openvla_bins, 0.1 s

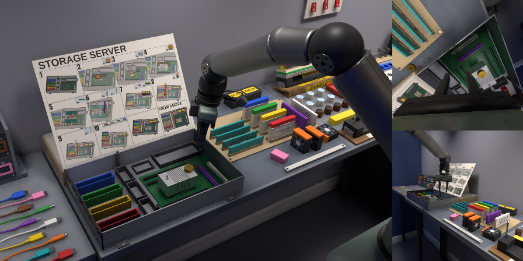R 11 24 1222, -18 83 52, 1 54 -84, 38. Camera 825, 4 -82 -57

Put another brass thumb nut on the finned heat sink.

132 122 138 127 115 127 88
